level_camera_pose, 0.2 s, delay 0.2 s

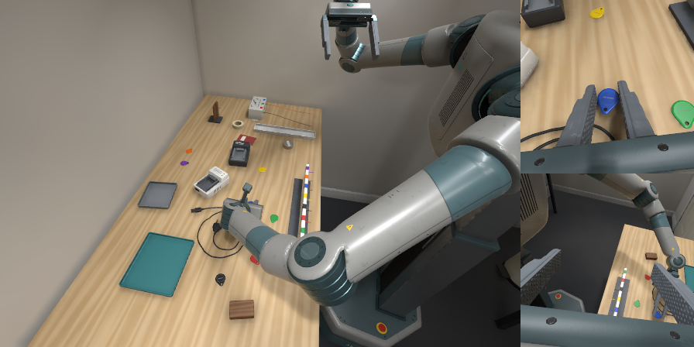R 277 259 767, 1 51 -86, -100 3 0, 128. L -5 770 620, 18 64 74, 97 0 -23, 31. Base. Camera 802, 3 70 71, 100 -4 0
R569565442501551414400503500128 L499692405518564574597500477031 B500500500

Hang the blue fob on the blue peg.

R569565442501551414400502500128 L504671403518564574597500476027
